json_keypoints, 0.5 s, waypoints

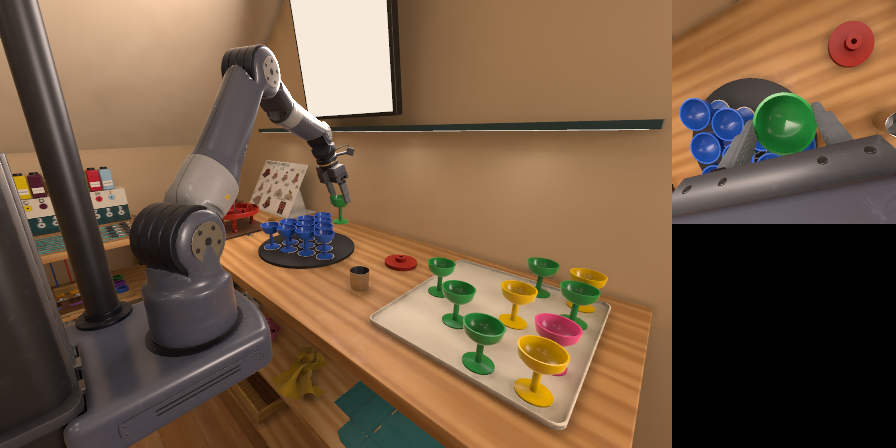R 633 220 215, 35 -5 -94, -14 -99 1, 69. Base. Camera -67 -523 445, 64 70 -30, 73 -68 -2
{"arm": {"points": [591.7, 226.5, 327.8, 639.4, 263.9, 215.2, 627.2, 176.1, 215.7]}, "base": [0.0, 0.0, 0.000]}

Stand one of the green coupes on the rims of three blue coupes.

{"arm": {"points": [561.1, 367.5, 331.6, 607.4, 405.1, 219.3, 598.5, 321.5, 219.1]}, "base": [0.2, -0.2, 0.000]}
